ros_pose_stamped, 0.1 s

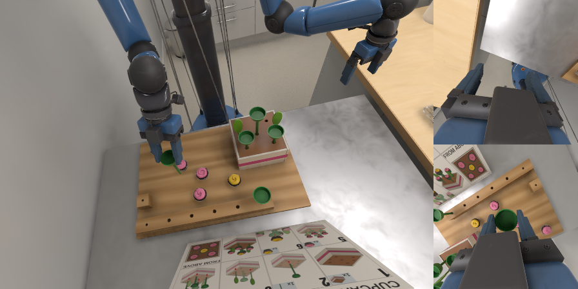R 579 -126 214, 39 -14 -91, -34 -94 0, 47. L 376 513 147, 0 0 -100, 21 -98 0, 94. Base. Camera 860 34 697, -52 -5 -86, 15 98 -15
right_pose: {position: {x: 0.5787, y: -0.1263, z: 0.2141}, orientation: {x: 0.963, y: -0.167, z: 0.208, w: 0.035}}
right_gripper: {position: 0.0472}
left_pose: {position: {x: 0.3756, y: 0.5128, z: 0.1468}, orientation: {x: -0.995, y: -0.103, z: 0.000, w: 0.001}}
left_gripper: {position: 0.0940}
base: {forward: 0.0000, left: 0.0000, turn_left: 0.000}

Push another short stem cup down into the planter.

right_pose: {position: {x: 0.5444, y: -0.0864, z: 0.2138}, orientation: {x: 0.964, y: -0.168, z: 0.206, w: 0.035}}
right_gripper: {position: 0.0447}
left_pose: {position: {x: 0.3759, y: 0.5125, z: 0.1467}, orientation: {x: -0.995, y: -0.103, z: 0.000, w: 0.001}}
base: {forward: 0.0002, left: 0.0000, turn_left: 0.000}
